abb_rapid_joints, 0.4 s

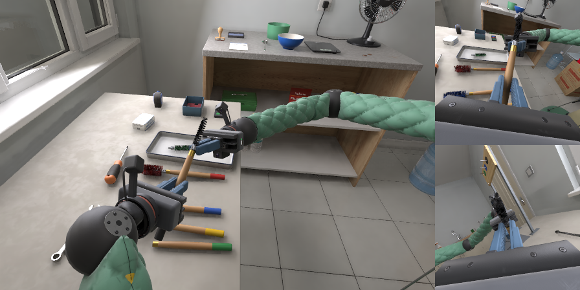R joints 60 56 -65 112 22 15 71, 801 -121 237, 43 87 24, 89 -36 -29, 11. L joints 70 33 -63 91 -54 60 -57, 821 -36 199, -17 -91 -37, -98 18 0, 16. Torso joints 500. Camera 680 308 577, 14 -79 -59, -98 -20 4
T_ROB_R: MoveAbsJ [59.9,55.6,-65.1,111.9,22.5,14.5,70.6], vmax, fine, tool0;
T_ROB_R: g_MoveTo 10.6;
T_ROB_L: MoveAbsJ [69.9,33.5,-63.1,91.3,-53.7,60.3,-56.9], vmax, fine, tool0;
T_ROB_L: g_MoveTo 16.3;
Set_torso [499.7];

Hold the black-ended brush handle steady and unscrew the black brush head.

T_ROB_R: MoveAbsJ [70.2,49.1,-73.4,93.1,1.2,56.6,62.4], vmax, fine, tool0;
T_ROB_R: g_MoveTo 0.0;
T_ROB_L: MoveAbsJ [69.7,33.4,-62.8,91.1,-53.2,60.7,-57.5], vmax, fine, tool0;
T_ROB_L: g_MoveTo 0.2;
